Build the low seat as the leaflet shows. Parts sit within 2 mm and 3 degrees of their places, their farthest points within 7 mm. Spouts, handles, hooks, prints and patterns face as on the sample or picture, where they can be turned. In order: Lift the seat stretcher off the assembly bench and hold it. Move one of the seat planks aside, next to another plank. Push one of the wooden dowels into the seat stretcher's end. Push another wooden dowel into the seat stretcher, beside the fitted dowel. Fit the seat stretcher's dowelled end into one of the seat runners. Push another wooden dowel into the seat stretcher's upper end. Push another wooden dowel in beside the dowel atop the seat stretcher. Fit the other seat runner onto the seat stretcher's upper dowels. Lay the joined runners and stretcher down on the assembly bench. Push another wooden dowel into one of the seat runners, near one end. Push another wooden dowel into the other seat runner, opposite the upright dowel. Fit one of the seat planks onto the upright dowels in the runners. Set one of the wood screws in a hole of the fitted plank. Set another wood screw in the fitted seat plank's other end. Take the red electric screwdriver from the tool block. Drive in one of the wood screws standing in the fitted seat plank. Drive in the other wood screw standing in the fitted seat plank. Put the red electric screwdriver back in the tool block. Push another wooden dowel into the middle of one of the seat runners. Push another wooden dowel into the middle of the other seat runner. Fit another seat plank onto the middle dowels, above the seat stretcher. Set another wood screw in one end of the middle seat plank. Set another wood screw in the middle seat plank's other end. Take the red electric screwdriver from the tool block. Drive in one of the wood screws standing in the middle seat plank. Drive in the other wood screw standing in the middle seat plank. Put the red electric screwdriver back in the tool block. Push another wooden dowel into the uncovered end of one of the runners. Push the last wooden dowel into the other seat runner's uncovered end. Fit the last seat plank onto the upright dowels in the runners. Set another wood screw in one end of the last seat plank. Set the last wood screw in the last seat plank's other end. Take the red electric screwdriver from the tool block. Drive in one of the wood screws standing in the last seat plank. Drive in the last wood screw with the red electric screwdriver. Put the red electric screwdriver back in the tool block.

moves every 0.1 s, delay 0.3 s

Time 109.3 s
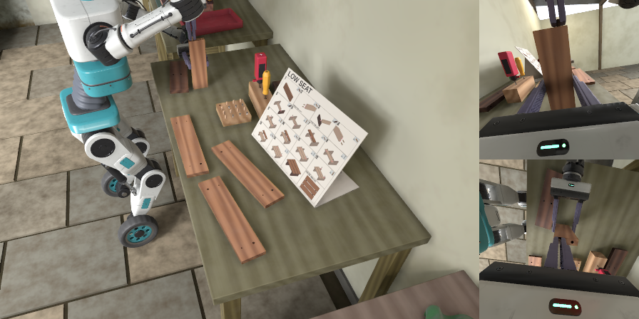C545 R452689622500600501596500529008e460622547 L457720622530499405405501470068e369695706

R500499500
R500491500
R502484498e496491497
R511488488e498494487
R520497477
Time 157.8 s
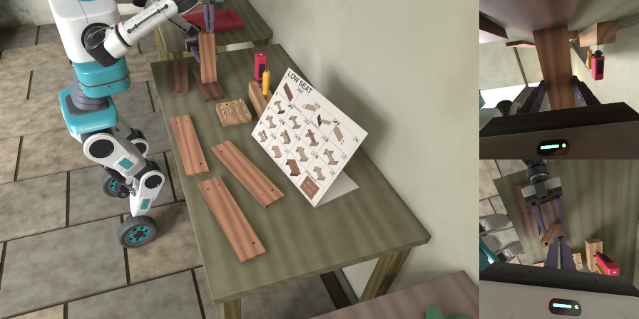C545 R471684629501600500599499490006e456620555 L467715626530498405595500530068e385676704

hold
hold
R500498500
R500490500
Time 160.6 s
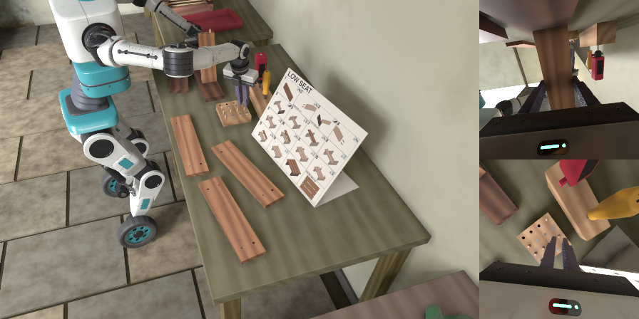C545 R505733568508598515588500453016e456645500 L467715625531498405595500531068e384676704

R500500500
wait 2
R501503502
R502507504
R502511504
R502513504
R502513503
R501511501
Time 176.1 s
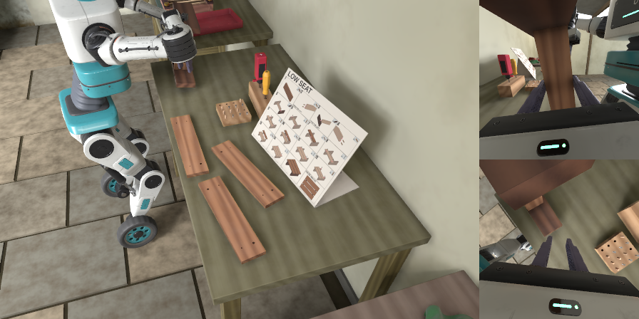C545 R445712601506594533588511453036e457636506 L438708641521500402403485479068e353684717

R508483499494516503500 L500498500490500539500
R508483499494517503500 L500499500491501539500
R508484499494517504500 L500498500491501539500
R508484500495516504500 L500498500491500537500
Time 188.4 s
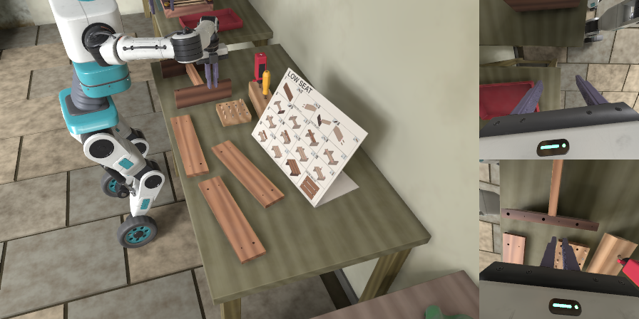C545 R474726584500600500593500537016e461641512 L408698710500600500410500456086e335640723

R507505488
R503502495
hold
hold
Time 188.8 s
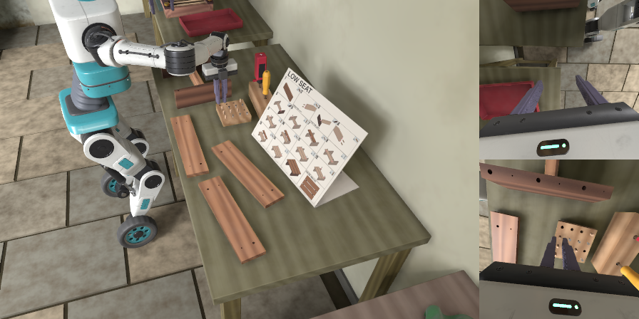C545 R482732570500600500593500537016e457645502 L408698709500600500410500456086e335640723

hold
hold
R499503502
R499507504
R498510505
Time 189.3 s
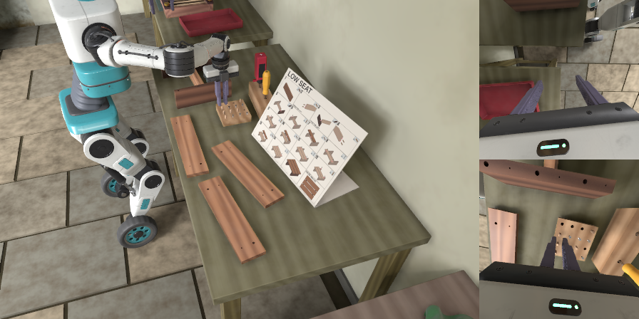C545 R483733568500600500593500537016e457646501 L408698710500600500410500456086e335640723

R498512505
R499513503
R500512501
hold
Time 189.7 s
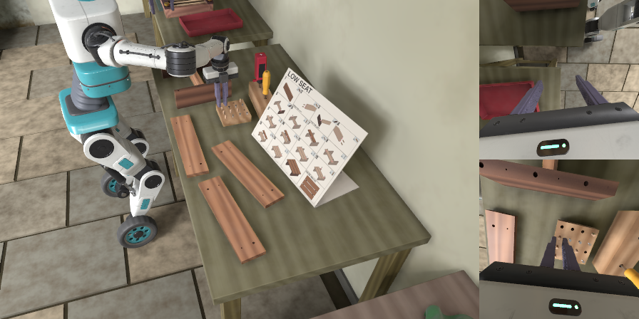C545 R483736570500600500593500537016e458646502 L408698710500600500410500456086e335640723

R500502500
hold
R500500500500500501484
hold
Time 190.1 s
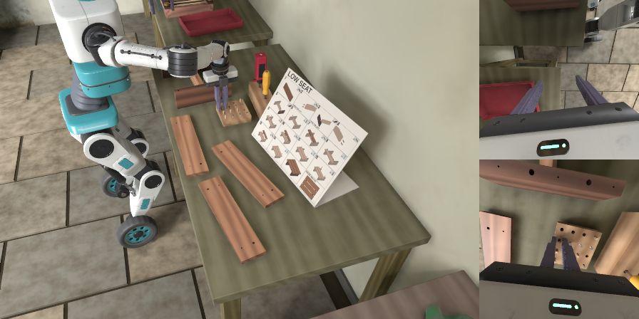C545 R483740570500600500593500537016e458648504 L408698710500600500410500456086e335640723

hold
hold
hold
hold
hold
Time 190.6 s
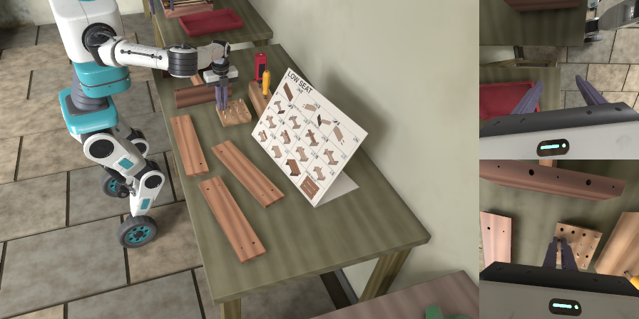C545 R483740570500600500593501537010e459648504 L408698710500600500410500456086e335640723

hold
R500492500
R500484501
R498476508
R496471517
R494471529
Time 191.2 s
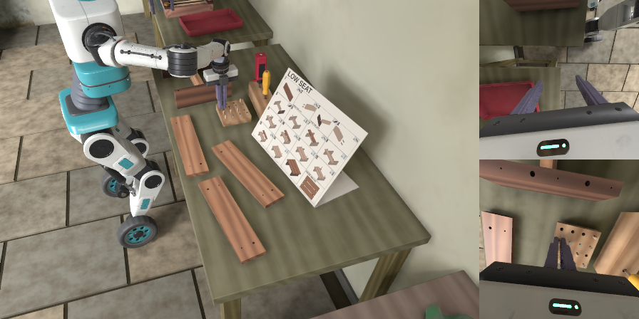C545 R483739570500600500593500537006e458648504 L408698710500600500410500456086e335640723

R493473539e510484531
R492476543e510484536
R491478544e508486537
R491484545
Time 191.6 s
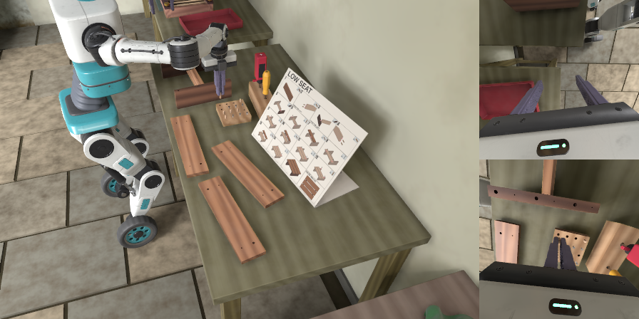C545 R481726580500600500593500537006e460643508 L408698710500600500410500456086e335640723

R491490547
R491496549
R490499550
R490500550
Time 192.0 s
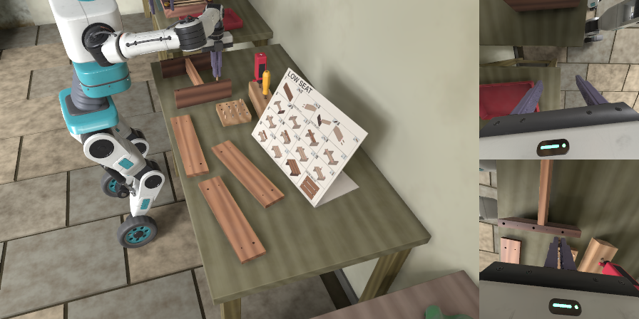C545 R478718597500600499593501537006e464637525 L408698710500600500410500456086e335640723

R491500550
R491501550e492502547
R490501550e488502547
R490501549501500499500
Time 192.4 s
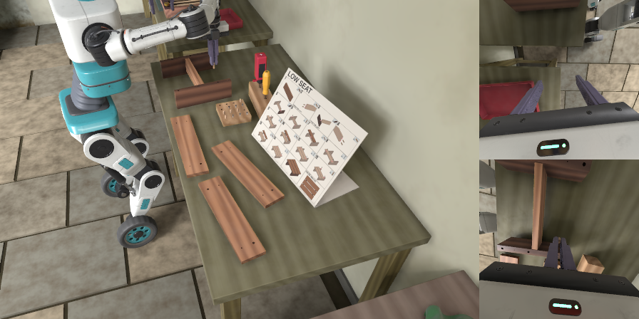C545 R473717619499600499593501537006e464637546 L408698710500600500410500456086e335640723

R491500549
R491500550
R491501548
R494500536
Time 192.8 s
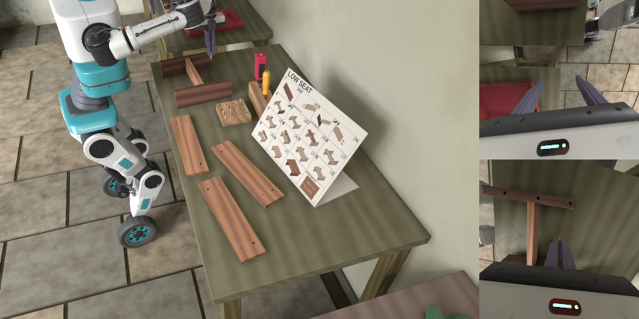C545 R468717644499600499593501537006e459639568 L408698710500600500410500456086e335640723

R496500522
R499500510
hold
R501500500
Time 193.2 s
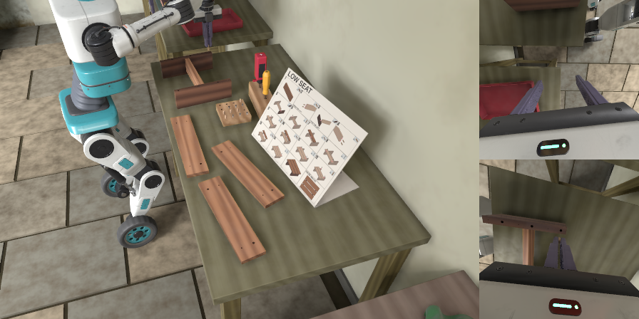C545 R465717662499600499593501537006e448645588 L408698710500600500410500456086e335640723

hold
hold
R499508504
R498515507
R498514505
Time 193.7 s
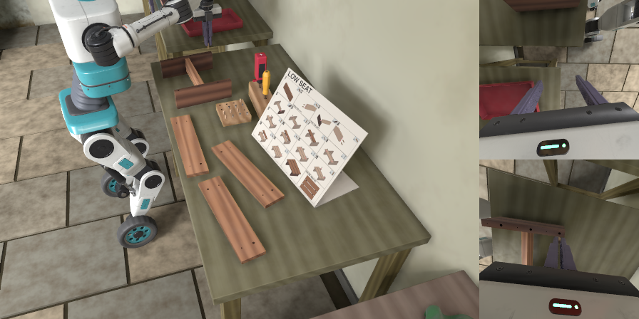C545 R465717663500600500593500537006e446645590 L408698710500600500410500456086e335640723

R500508502
R500507500
R500506500
R500505500
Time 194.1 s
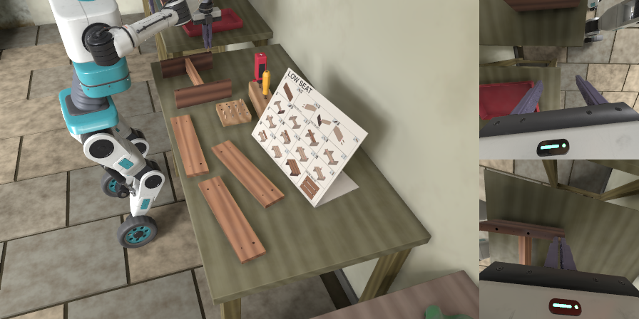C545 R464722665500600500593500537006e445648593 L408698710500600500410500456086e335640723

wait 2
R500500500
R500495499
R501489498
R501486496
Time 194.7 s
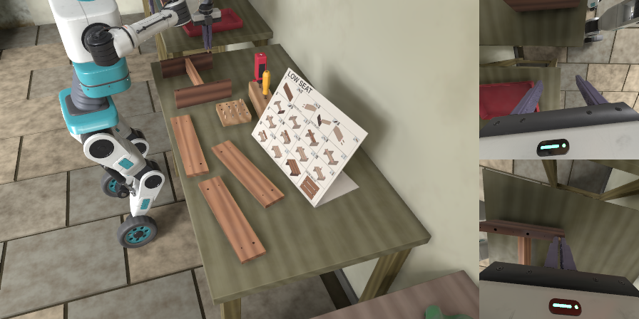C545 R464723665500600500593500537006e445649593 L408698709500600500410500456086e335640723

R501489495
R502493496
hold
R500499500
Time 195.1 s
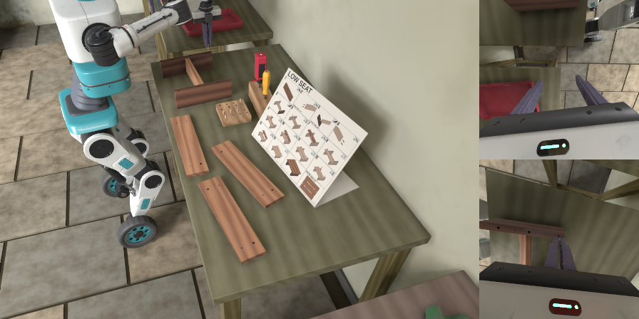C545 R464720665500600500593500537006e445647592 L408698710500600500410500456086e335640723

hold
hold
hold
R498508503
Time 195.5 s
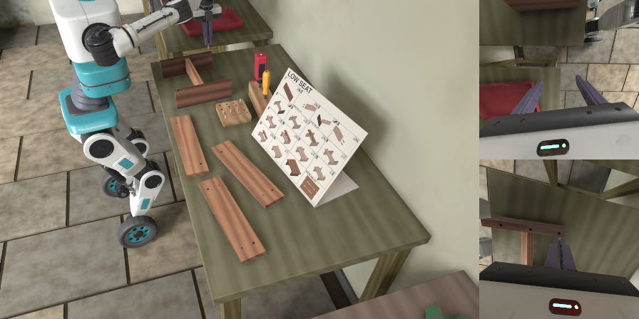C545 R465717663500600500593500537006e446645590 L408698710500600500410500456086e335640723

R497515506
R497514505
R499509502
R500507500
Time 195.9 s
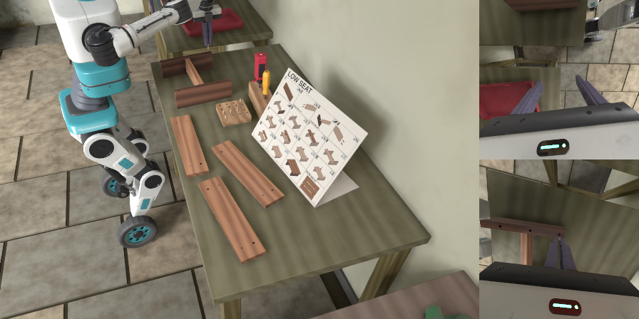C545 R464720664500600500593500537006e446646591 L408698709500600500410500456086e335640723

R500506500
R500504500
hold
hold
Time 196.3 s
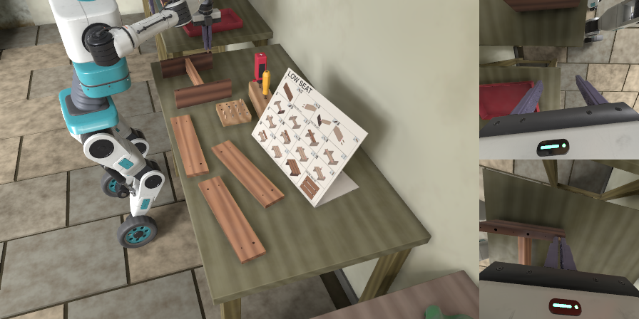C545 R464723665500600500593500537006e445649593 L408698710500600500410500456086e335640723

R500505500
R500510500
R500513500
R500514500
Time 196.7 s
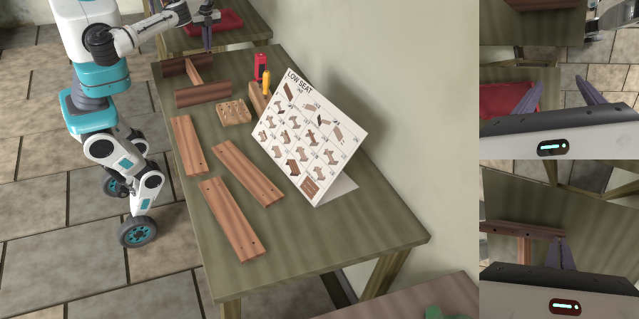C545 R464724665500600500593500537006e445650593 L408698710500600500410500456086e335640723

R500516500
R500517500
hold
R500512500
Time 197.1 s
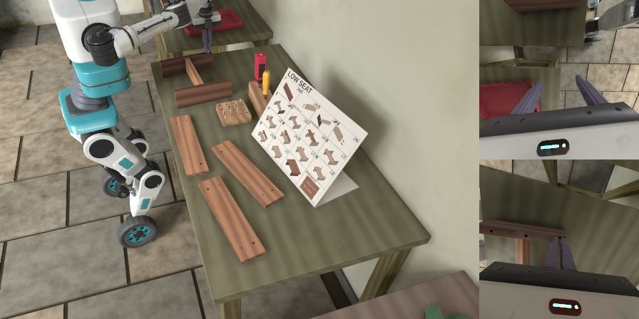C545 R464727665500600500593500537006e445651593 L408698709500600500410500456086e335640723

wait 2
R500506500
R500501500499500500510
R500500500
hold
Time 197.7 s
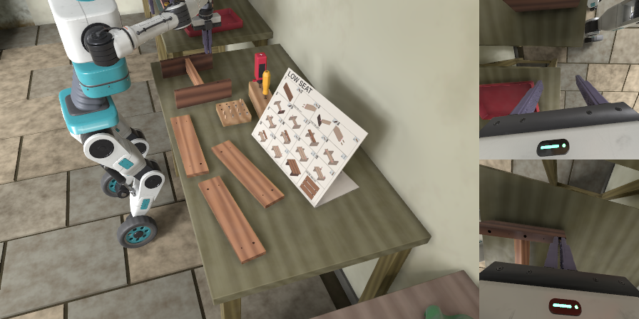C545 R464728665500600500593500537006e445652593 L408698709500600500410500456086e335640723

hold
hold
hold
R500498500
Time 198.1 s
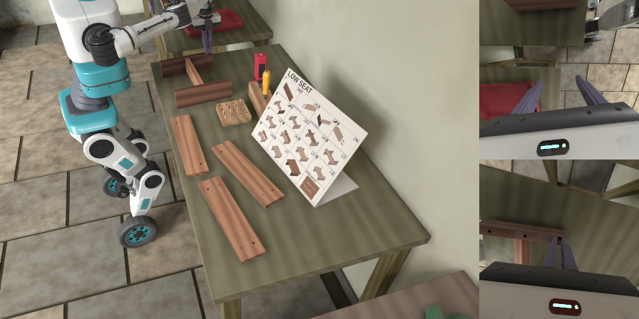C545 R464728665500600500593500537016e445652593 L408698710500600500410500456086e335640723

R500490500
R501483497
R504483483
R507487468
R510493455
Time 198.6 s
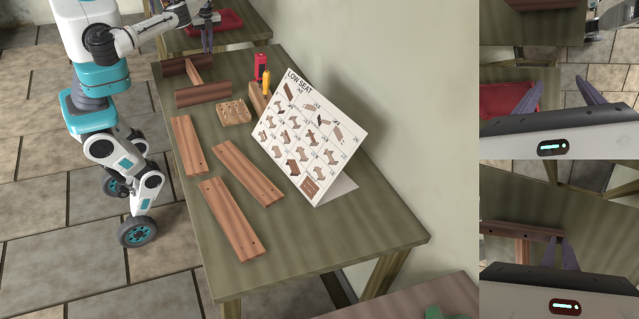C545 R464727665500600500593500537016e445651593 L408698710500600500410500456086e335640723

R511498449e528483448
R511501447
R510501447
R511501447
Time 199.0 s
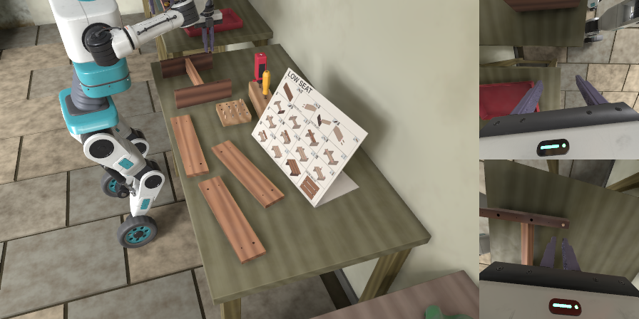C545 R467721652501600500593499537016e455644579 L408698710500600500410500456086e335640723

R511501447
R511501447
R511501447
R511501447
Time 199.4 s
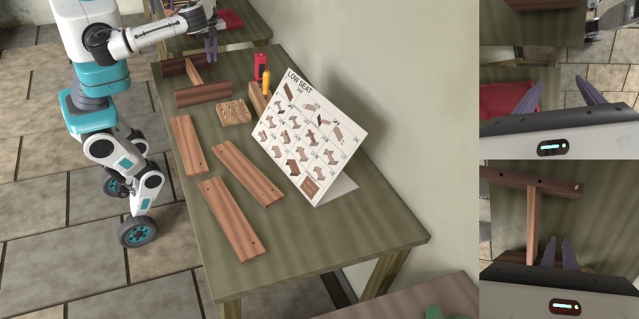C545 R471721632501600500593499537016e463639556 L408698710500600500410500456086e335640723

R511502447e496499452
R511506448e493501453
R511511450e491505455
R510514450
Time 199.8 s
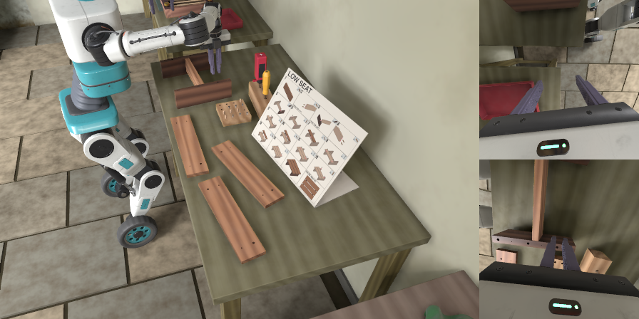C545 R476721606501600500593499537016e465639533 L408698710500600500410500456086e335640723

R510516450
R510517450
R510517452
R508512464
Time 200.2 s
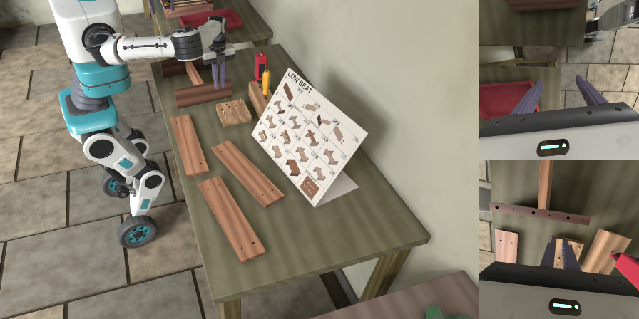C545 R481726583500600500593499537016e461641512 L408698710500600500410500456086e335640723

R505507478
R502503490
hold
R500500500
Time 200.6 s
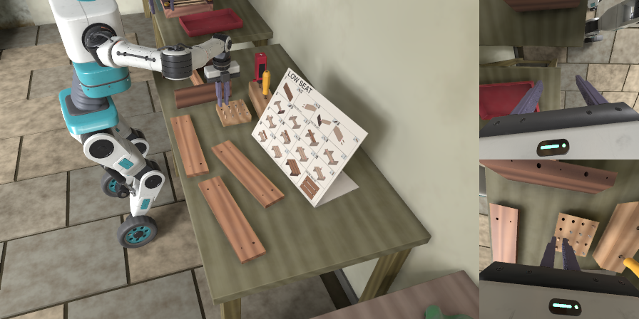C545 R484732565500600500593500536016e454646497 L408698710500600500410500456086e335640723

hold
hold
hold
R500504502
R499507504
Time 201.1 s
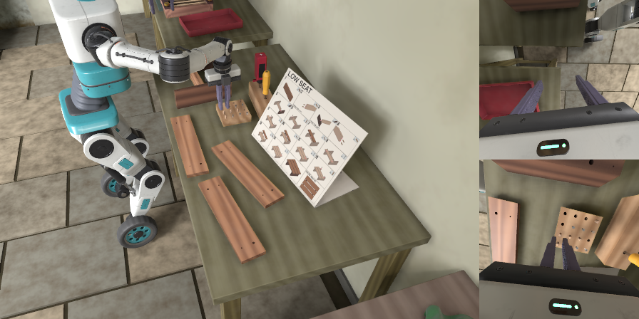C545 R485733561500600500593500537016e454647496 L408698710500600500410500456086e335640723

R499511505
R499513505501500500500
R500513503e503500505
R500511501e502501503
R500506500e501500502
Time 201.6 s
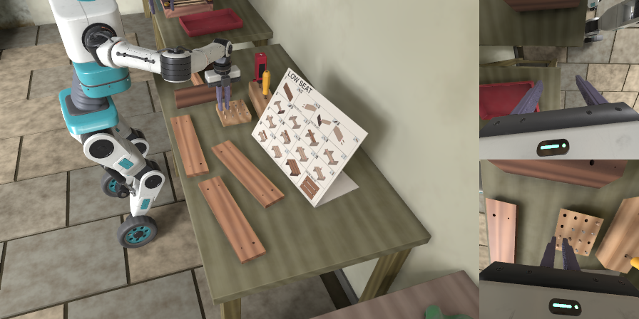C545 R485736562500600499593500537016e455648497 L408698710500600500410500456086e335640723

R500503500e500500500
hold
R500500499500500500484
hold
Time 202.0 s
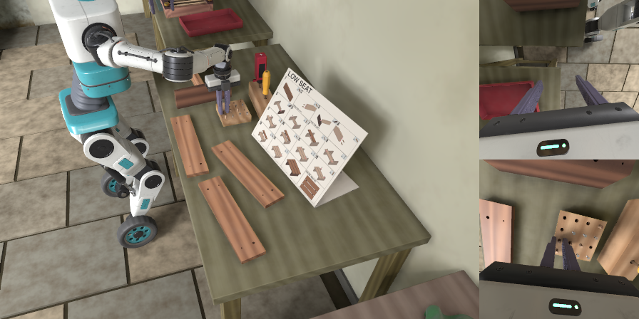C545 R485741563500600500593500537016e456648499 L408698710500600500410500456086e335640723

R500500500
hold
hold
hold
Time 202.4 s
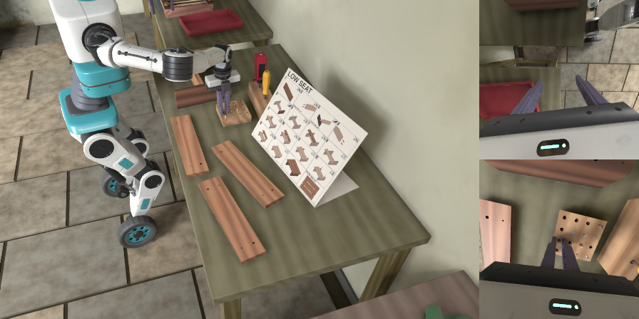C545 R485741563500600500593500537007e455648498 L408698710500600500410500456086e335640723

R500492500
R500484501
R499477507
R497474516
